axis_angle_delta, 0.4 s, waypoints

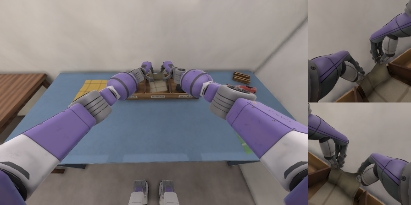R 741 -63 128, 49 24 -84, 83 17 53, 0, tips 16 44 122, 21 57 126, 4 54 124, -13 51 122. L 738 21 127, 49 -24 -84, -83 16 -53, 0, tips 15 -40 125, 24 -51 126, 4 -49 126, -13 -47 122. Base. Head 0 54. Camera 123 0 599, 59 0 -81, 0 -100 0

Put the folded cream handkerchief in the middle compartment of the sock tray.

right position: -2.8 -0.5 -4.0; rotation: 0.31 -0.36 0.88 1.6; thumb: 0.1 1.3 -0.6; index: -0.2 -1.2 -0.5; middle: 0.0 -0.3 -0.1; ring: 0.0 0.0 0.0
left position: -3.3 -0.4 -4.0; rotation: 0.05 -0.35 0.93 1.4; thumb: 0.3 -2.4 -1.0; index: -0.4 1.4 -0.6; middle: 0.1 0.7 -0.4; ring: 0.0 0.0 0.0
base: 0.0 0.0 0.0
head: -0.1 0.0
